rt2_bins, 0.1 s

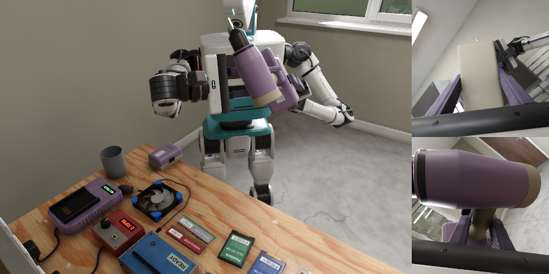R 585 -27 431, -10 99 -3, 43 2 -90, 34. L 490 14 370, 65 -51 55, -22 -83 -51, 76. Camera 1210 -236 693, -84 5 -54, 9 99 -4

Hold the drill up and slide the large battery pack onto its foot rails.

0 128 128 128 128 128 128 255 126 125 134 128 128 128 124
